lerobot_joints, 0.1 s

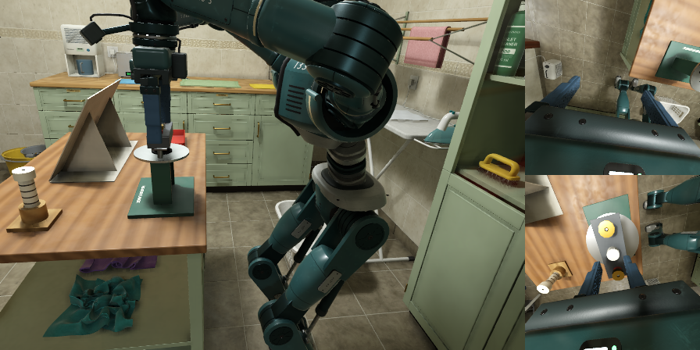R joints 124 13 -116 82 -54 81 -33, 476 -36 269, -1 0 -100, -100 -3 1, 39. L joints 129 61 -108 101 111 -102 40, 422 318 320, 1 0 -100, 0 -100 0, 110. Torso joints 378. Base. Camera 343 859 469, -16 -90 -40, -99 15 6
{"right_j1.pos": 124.0, "right_j2.pos": 12.8, "right_j3.pos": -115.7, "right_j4.pos": 82.1, "right_j5.pos": -53.9, "right_j6.pos": 80.6, "right_j7.pos": -33.3, "right_grip.pos": 36, "left_j1.pos": 128.9, "left_j2.pos": 60.8, "left_j3.pos": -107.6, "left_j4.pos": 101.2, "left_j5.pos": 110.9, "left_j6.pos": -102.3, "left_j7.pos": 39.8, "left_grip.pos": 100, "t1.pos": 378.4, "forward.pos": 0.0, "left.pos": 0.0, "turn_left.pos": 0.0}

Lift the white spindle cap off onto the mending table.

{"right_j1.pos": 123.3, "right_j2.pos": 13.2, "right_j3.pos": -116.2, "right_j4.pos": 83.3, "right_j5.pos": -54.7, "right_j6.pos": 79.4, "right_j7.pos": -32.8, "right_grip.pos": 36, "left_j1.pos": 128.9, "left_j2.pos": 60.8, "left_j3.pos": -107.6, "left_j4.pos": 101.2, "left_j5.pos": 111.0, "left_j6.pos": -102.3, "left_j7.pos": 39.8, "left_grip.pos": 100, "t1.pos": 378.3, "forward.pos": 0.0, "left.pos": 0.0, "turn_left.pos": 0.0}
